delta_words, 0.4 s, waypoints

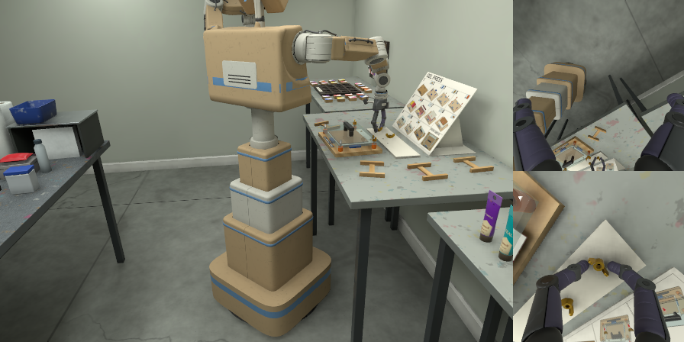R 559 566 1742, 0 100 0, 71 0 70, 27, tips 0 -23 146, 0 21 146. L -46 282 2169, 0 100 0, 54 0 84, 126, tips 0 101 127, 0 -103 129. Base. Camera 1412, -2 40 92, 100 6 0

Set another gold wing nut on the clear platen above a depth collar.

R right 0 close 14t500507500i500492500 L right 0 tipaway 0t500501499i500500500 B500500500
